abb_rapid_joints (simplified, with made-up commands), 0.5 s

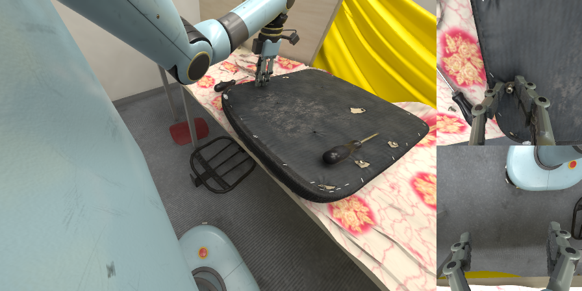R joints -24 0 133 0 -106 0, 217 -242 743, 0 0 -100, 0 100 0, 104. L joints 37 22 69 19 -106 153, 546 425 820, 0 0 -100, -33 -94 0, 17. Torso joints 434. Camera 116 63 1104, 34 52 -78, 83 -55 0
T_ROB_R: MoveAbsJ [-24.5,0.1,132.6,0.1,-105.5,0.1], v10, fine, tool0;
T_ROB_R: g_MoveTo 104.0;
T_ROB_L: MoveAbsJ [37.1,22.2,69.5,18.6,-105.5,152.6], v10, fine, tool0;
T_ROB_L: g_MoveTo 17.0;
Set_torso [434.0];

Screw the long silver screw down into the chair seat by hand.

T_ROB_R: MoveAbsJ [-24.5,0.2,132.6,0.2,-105.5,0.1], v10, fine, tool0;
T_ROB_L: MoveAbsJ [37.0,22.2,69.8,18.7,-105.5,108.9], v10, fine, tool0;
T_ROB_L: g_MoveTo 8.0;
